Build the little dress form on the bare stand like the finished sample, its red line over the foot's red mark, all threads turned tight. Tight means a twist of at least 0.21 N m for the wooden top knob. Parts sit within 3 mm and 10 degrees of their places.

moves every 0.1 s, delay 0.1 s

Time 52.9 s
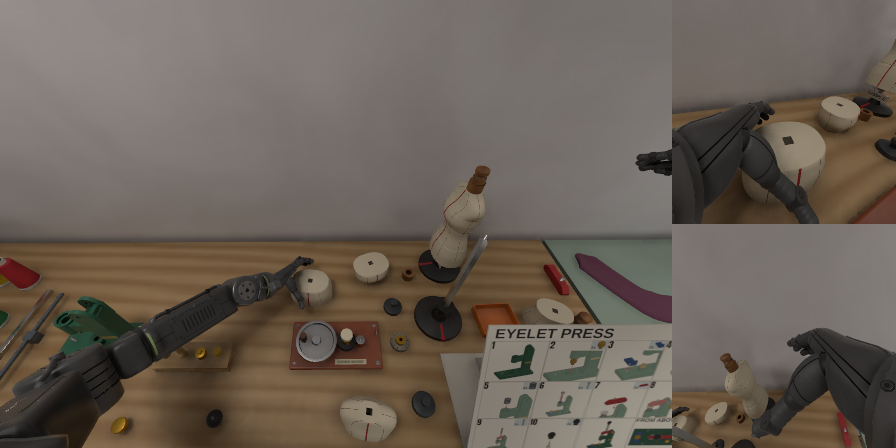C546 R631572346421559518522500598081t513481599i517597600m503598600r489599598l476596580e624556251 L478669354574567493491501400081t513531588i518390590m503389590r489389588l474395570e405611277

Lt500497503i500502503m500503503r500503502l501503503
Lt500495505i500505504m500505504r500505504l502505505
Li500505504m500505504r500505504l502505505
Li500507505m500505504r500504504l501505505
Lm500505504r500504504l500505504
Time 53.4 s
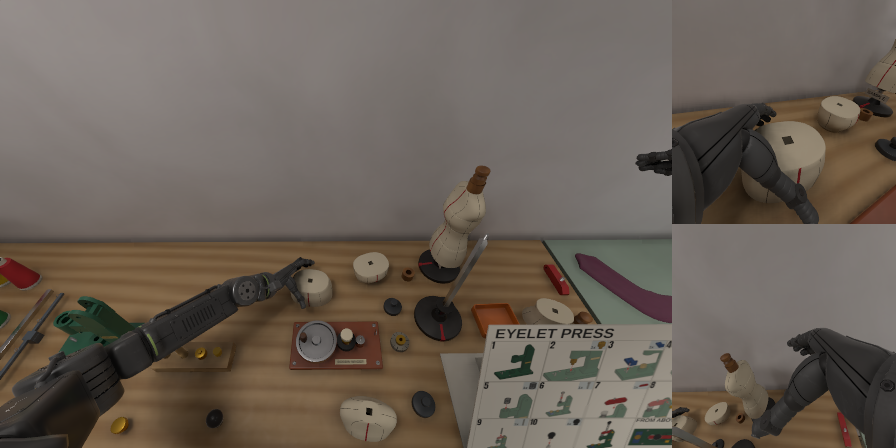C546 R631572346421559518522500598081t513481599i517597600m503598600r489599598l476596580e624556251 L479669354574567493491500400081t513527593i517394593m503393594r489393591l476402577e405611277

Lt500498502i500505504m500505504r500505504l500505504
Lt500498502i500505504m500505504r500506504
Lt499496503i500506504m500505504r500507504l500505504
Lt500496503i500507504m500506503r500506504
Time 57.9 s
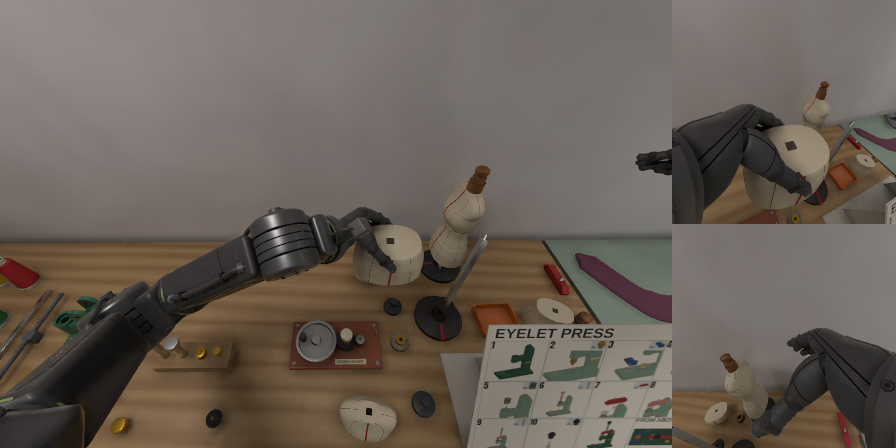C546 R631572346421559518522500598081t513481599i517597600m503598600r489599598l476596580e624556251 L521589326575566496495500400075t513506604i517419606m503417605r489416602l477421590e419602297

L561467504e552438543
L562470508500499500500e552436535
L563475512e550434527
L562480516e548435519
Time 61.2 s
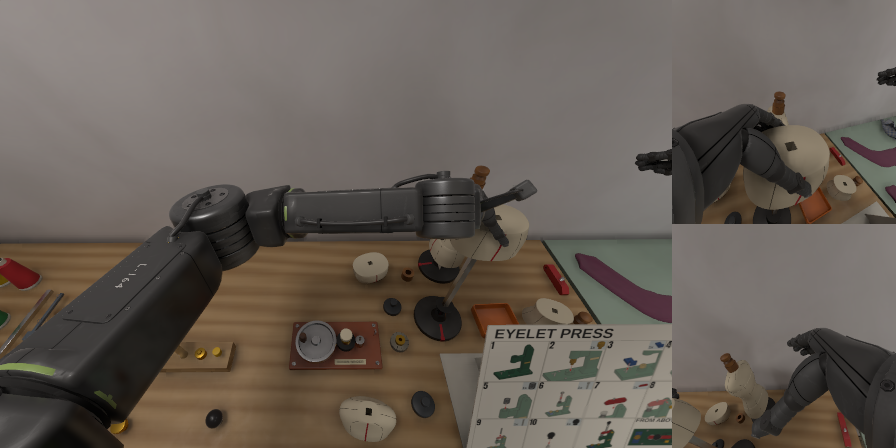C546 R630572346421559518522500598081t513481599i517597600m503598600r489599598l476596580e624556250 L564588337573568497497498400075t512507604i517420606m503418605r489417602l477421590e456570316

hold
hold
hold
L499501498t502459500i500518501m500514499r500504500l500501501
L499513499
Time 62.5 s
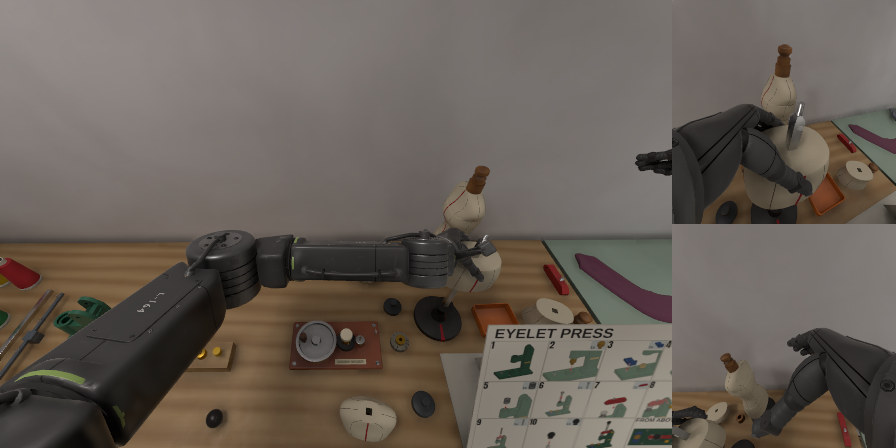C546 R630572346421559518522500598081t513481599i517597600m503598600r489599598l476596580e624556251 L564616337573568496497498400075t514506605i518420606m503417605r489416602l476421590e456586311

L500554500
L500554500
L500552499500499500500
L500546500
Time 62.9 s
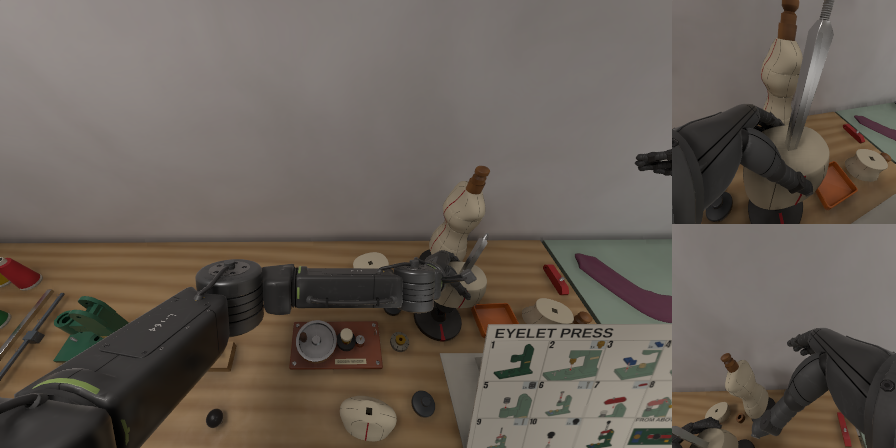C546 R631572346421559518522500598081t513481599i517597600m503598600r489599598l476596580e624556251 L564634337573568497497499400075t514506605i518420606m503417605r489416602l476421590e456597306

L500538500
L500529500
L500520500
L500512500
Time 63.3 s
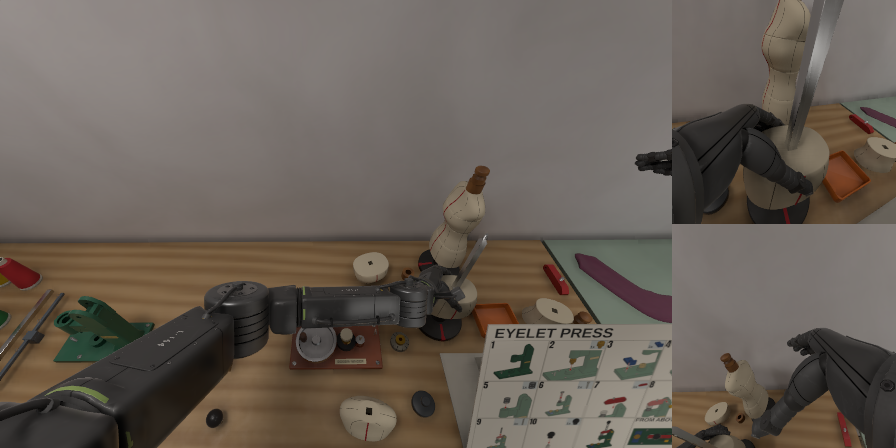C546 R630572346421559518522500598081t513481599i517597600m503598600r489599598l476596580e624556251 L564647337573568497497499400075t514506605i518420606m503417605r489416602l476421590e458603300

hold
hold
hold
hold
L499499500
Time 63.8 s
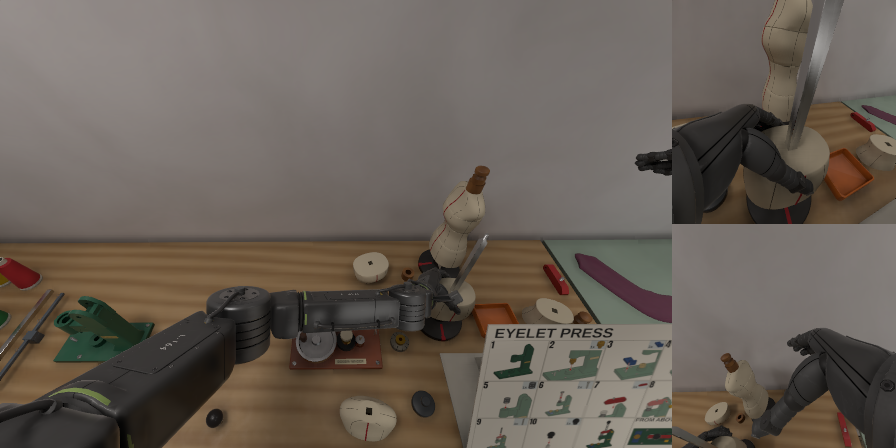C546 R630572346421559518522500598081t513481599i517597600m503598600r489599598l476596580e624556251 L564649337573568497497499400075t515506605i518420606m503417605r489416602l476421590e459605299

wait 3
Rt500498499i500503497m500502498r500502498l500502498 Lt499476502i499511501m500509500r500503500
Rt499496497i500507495m500504497r500504497l500503497 L499500500t500496501i500502500m500502500r500501500l500501500
Ri500507495 Lt500501499i500499500m500499500r500499500l500499500
Rt500498498 Lt499501499i500498500m500498500r500498500l500498499
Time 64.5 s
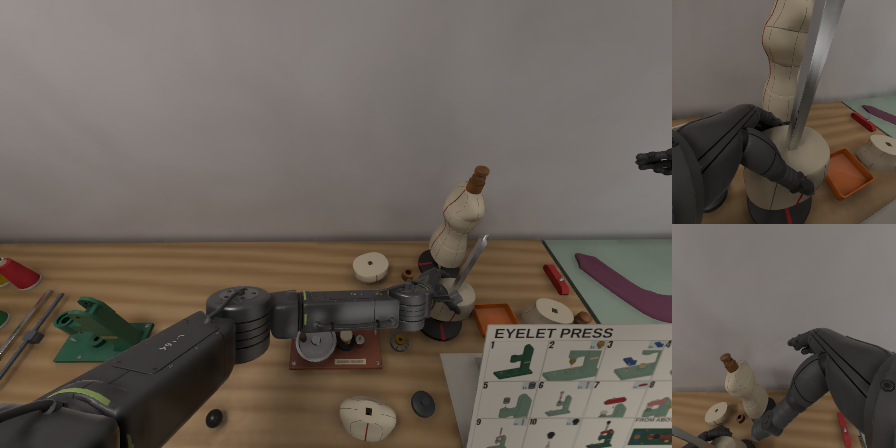C546 R630572346421559518522500598081t512478597i517599599m503601598r489602595l477597579e624556251 L564649337573568497497499400077t516508604i518419606m503417605r489416602l476421590e459605299

Lt499501499i500498500m500498500r500497500l500497499
Lt499502499i500498500m500497500r500497500l500497499
Lt499508496i500490496m500490498r500490497l500493496
Lt498515492i500487493m500486494r500489495l500487492
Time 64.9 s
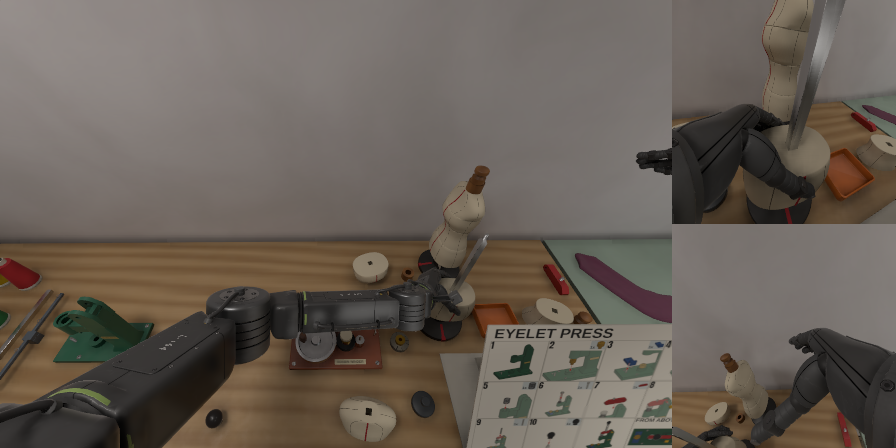C546 R630572346421559518522500598081t513477596i517601598m503602598r489603595l477598578e624556251 L564649337573568497497499400081t515510603i518415606m503414605r489412602l476417589e459605299

Lm500487494r500490495l500488492
Lt498506496i500490493r500493496l500491494
Lt499500500i500494496
Ll500496497
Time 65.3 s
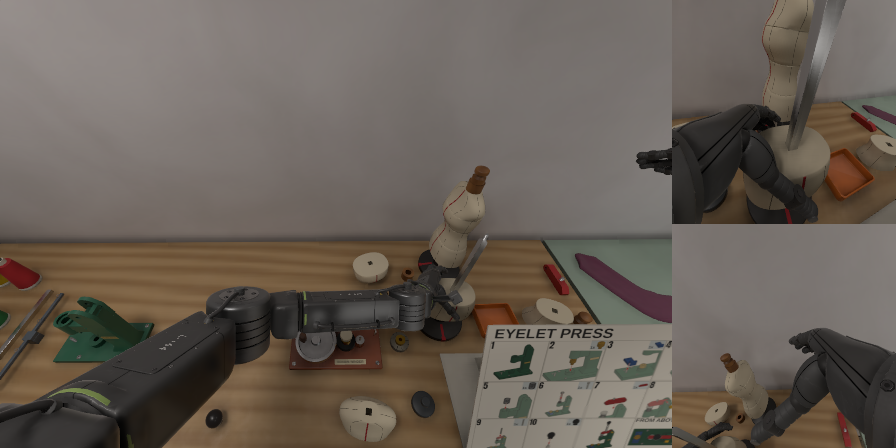C546 R630572346421559518522500598081t513477596i517602598m503602598r489603595l476598578e624556251 L564649337573568497497499400081t513524596i518402598m503399599r489400596l477405581e459605299

L497497499i500499500
L490491499
L480483500
L468474500
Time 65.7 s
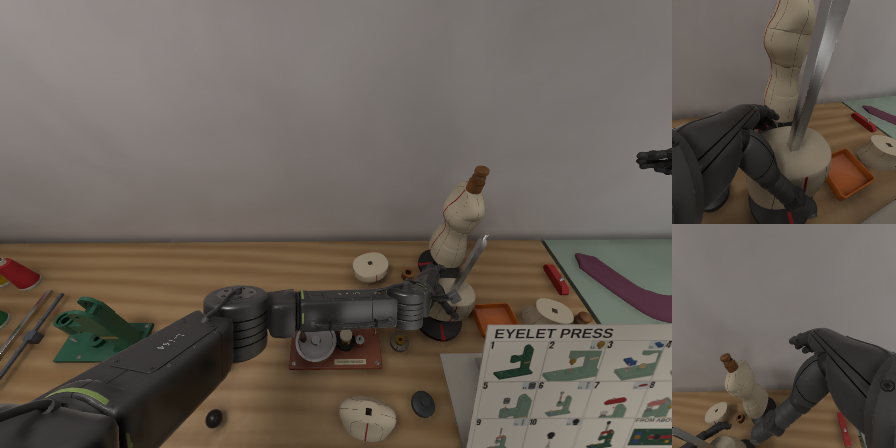C546 R630572346421559518522500598081t513477596i517602598m503602598r489603595l476598578e624556251 L563648337573568497497499400081t513522597i518400597m503399599r489399596l477403579e457605299

L458469501e455487515
L449465501500501499500e447483515
L445462501500502499500e442479513
L445458502500503499500e442475511
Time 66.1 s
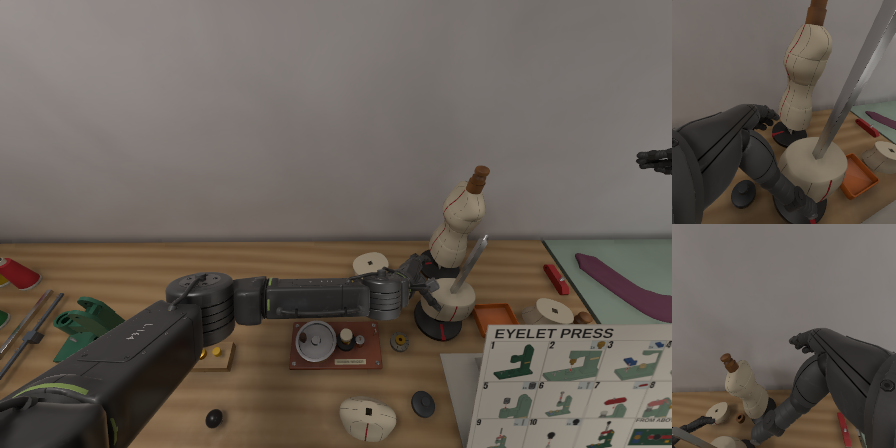C546 R630572346421559518522500598081t513477596i517602598m503602598r489603595l476598578e624556251 L549638337574568497497499400081t513522597i518400598m503399599r489399596l477403579e444602303

L447454503500503499500e444470509
L450450505500504498500e448465508
L451448506e450462505
L450450508500504498500e450460501
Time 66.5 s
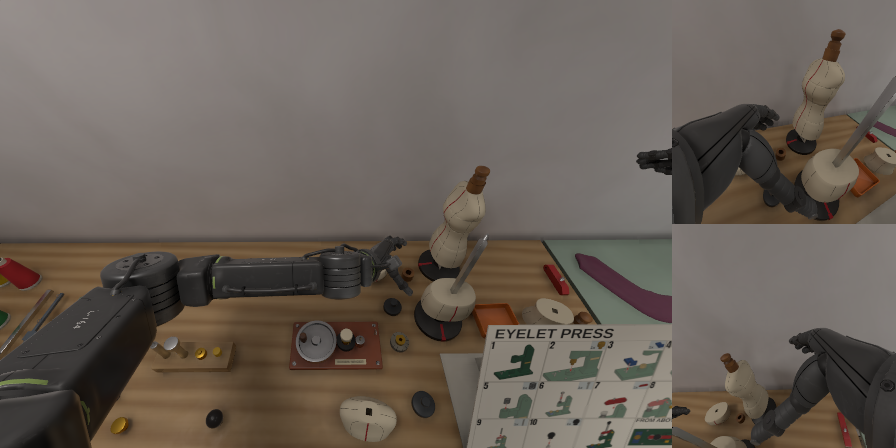C546 R630572346421559518522500598081t513477596i517602598m503602598r489603595l476598578e624556251 L532623339575566495494499400081t513522597i518400598m503399599r489399596l477403579e425593306

R494499498500498500500 L448453509e449459496
R482500497500494499500i501502498 L444459510500503498500e448460489
R469501497500490498500 L440465511500503498500
R460501496500487497500i500502498 L436473512500503498500
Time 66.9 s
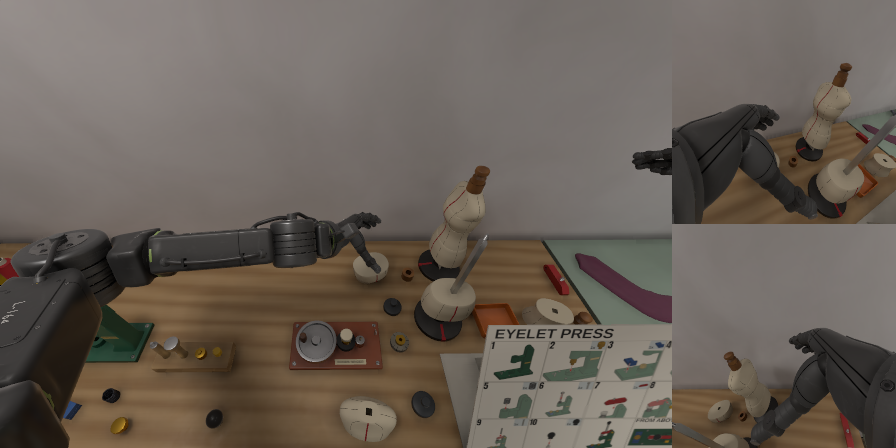C546 R628572345421559515518500598081t513477596i518602598m503602598r489603595l476598578e624557250 L515608342575565493491499400081t513522597i518400598m503399599r489399596l477403579e408580305

R456501496500486497500i500503497 L433479513500503498500
R455502496500485497500i500503497 L432484513500503498500
R455502496500485497500i500503497 L431489514500503499500
R455502496500485497500i500503497 L431493514499503499500e466465468
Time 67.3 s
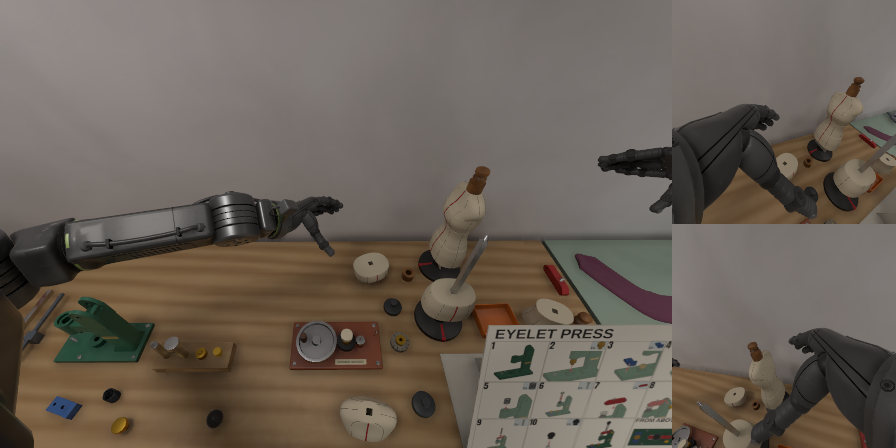C546 R614573344421562502502500600081t513477596i518602598m503602598r489603595l476598578e625557250 L494602346576564490488500401081t513522597i518400598m503399599r489399596l477403579e392569296

R455502496500485497500i500503497 L431495514500503498500
R454502496500485497500i500503497 L430496515500502498500
R455502495500485497500i500503497 L432497514500502498500
R457501496500486497500i500503497 L439497512500502498500
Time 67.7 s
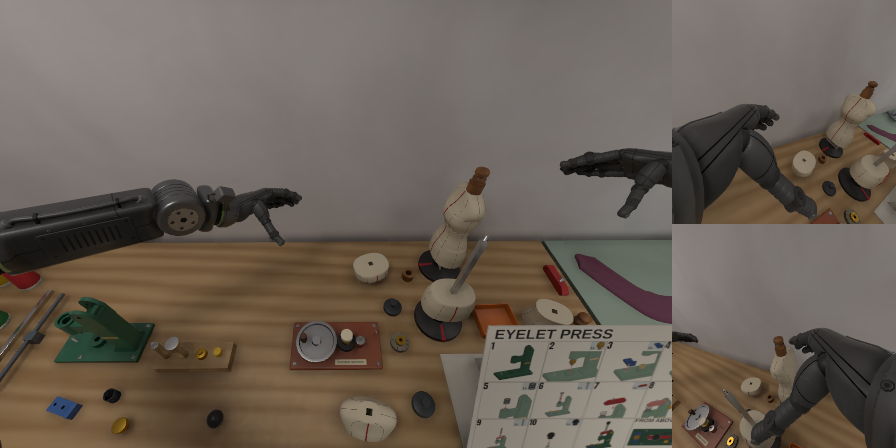C546 R599575343424565489485500599081t513477596i517602598m503602598r489603595l476598578e624558252 L471601351577563487485499401081t513522597i518400598m503399599r489399596l477403579e381560285

R464501496501489498500i501503497 L451498509500503498500
R477500497501493499500i501503497 L469498505
Ri500503497
Ri500503497
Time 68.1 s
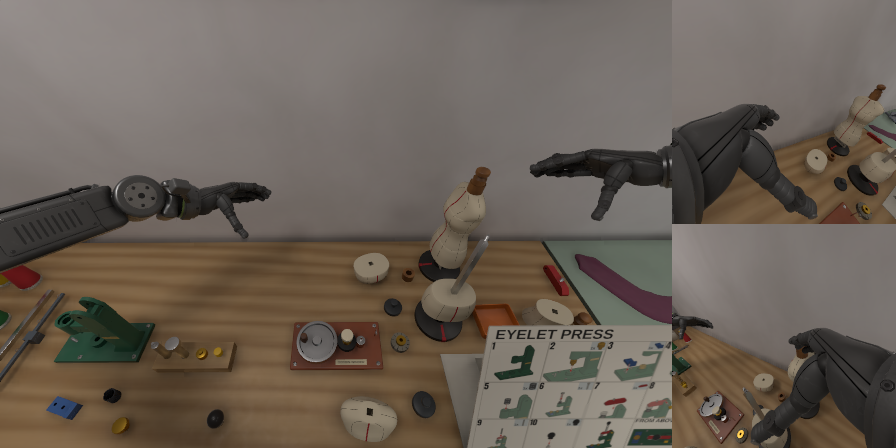C546 R589575342428566480474500596081t513477596i518602598m503602598r489603595l476598578e624558254 L456600355578561486482499402081t513522597i518400598m503399599r489399596l477403579e377561277

R500500499i500502497
R500500499i500502497
Ri500503497
Ri500503497
hold
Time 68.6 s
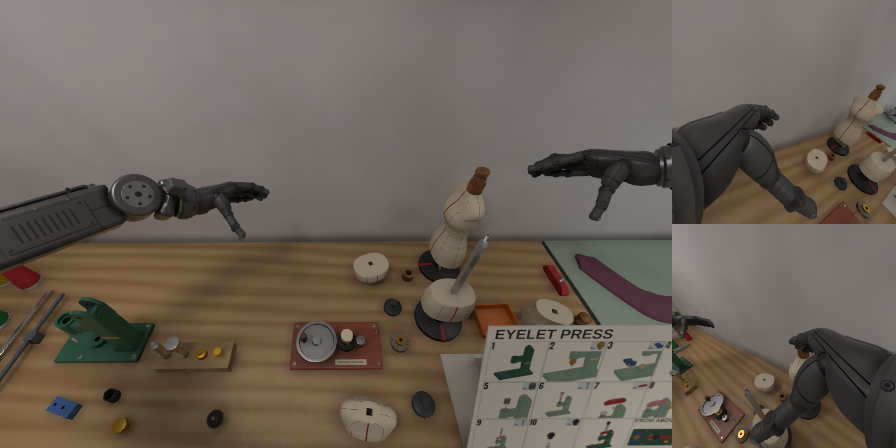C546 R589575342428566480473500596081t513477596i517602598m503602598r489603595l476598578e624558255 L456600355578561485482499402081t513522597i518400598m503399599r489399596l477403579e376561277

R500500499i501503497
Ri501503497
Ri500503497
Ri500503497
Ri500503497
Ri500503497
Ri500503497
Ri500503497 B500496503
Ri500503497 B499488509
Ri501502497 B497478517
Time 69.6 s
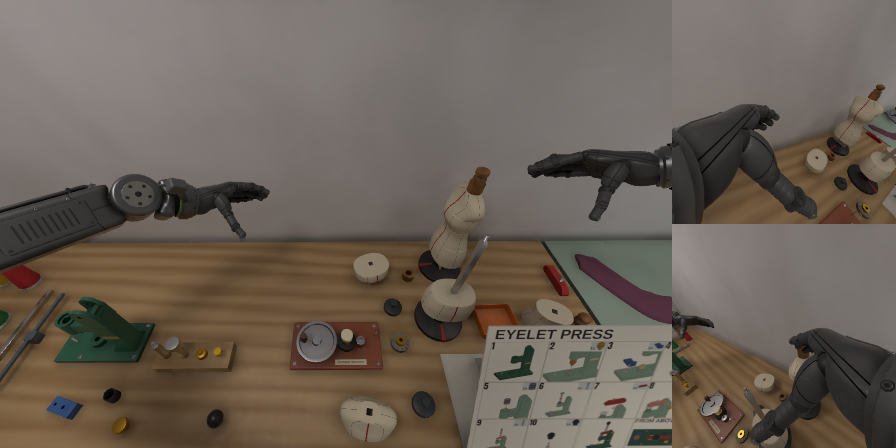C546 R589575342428566480473500596081t513477596i517602598m503602598r489603595l476598578e624559255 L456600355578561485482499402081t513522597i518400598m503399599r489399596l477403579e377561277

R504500498500500500500 B496468524
B496459530
Ri500499500 B496451535
B496445540
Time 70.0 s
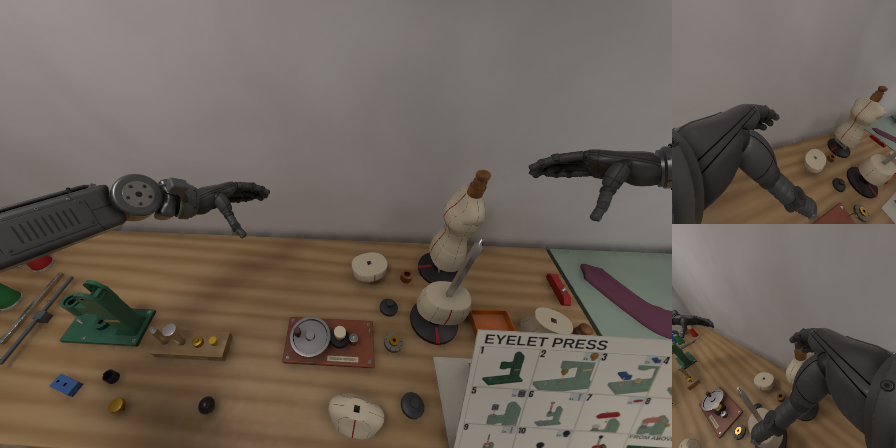C546 R589575342428567480473500596081t513477596i518603596m503602598r489603595l476598578e625558255 L456600355578561485482499402081t513522597i518400598m503399599r489399596l477403579e378561277

B495441544
B495438546
B495436547
B495436547
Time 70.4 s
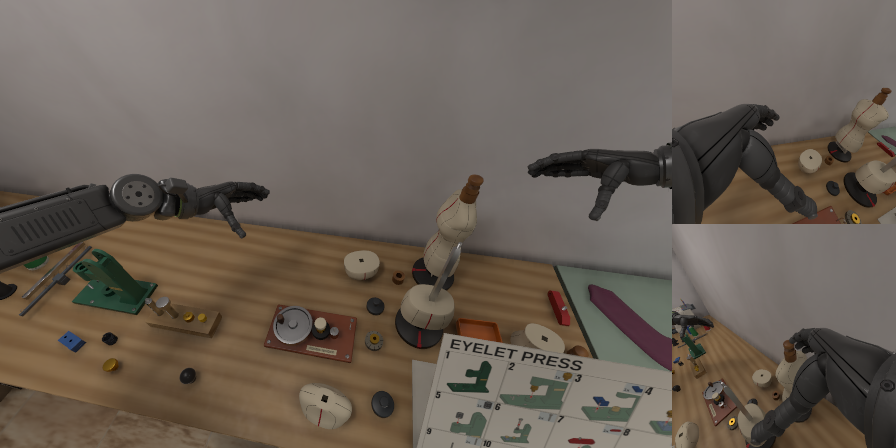C546 R589575342428567480473500596081t513477596i518602596m503602598r489603595l476598578e624558255 L456600355578561485482499402081t513522597i518400598m503399599r489399596l477403579e377561277

R501500499 B495439546
B495442543
B496447540
B496453535
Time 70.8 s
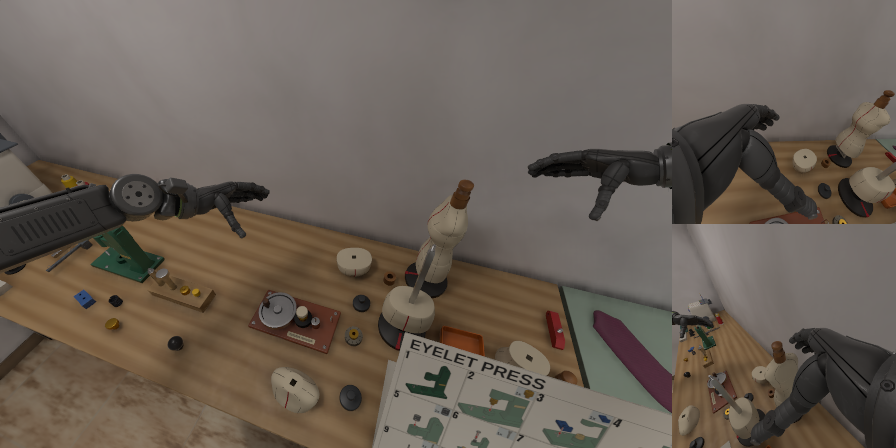C546 R589576342428566480473500596081t513477596i518602596m503602598r489603595l476598578e623559255 L456600355577562485482499402081t513522597i518400598m503399599r489399596l477403579e376561277

B496461529
B497470522
B498480515
L497500499 B499490508
